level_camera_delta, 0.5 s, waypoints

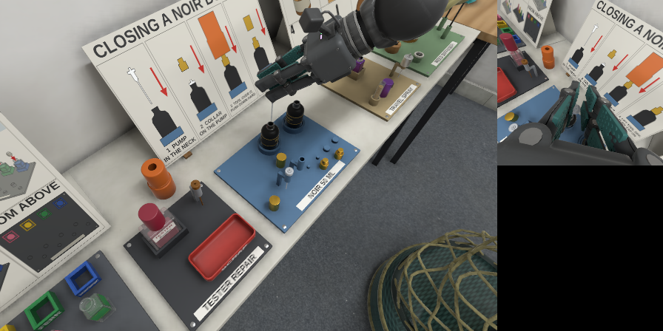R 37 339 409, -75 65 12, 16 0 99, 14. Base. Camera 524, -1 83 56, 100 2 0

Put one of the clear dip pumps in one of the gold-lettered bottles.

R500545500500500500495
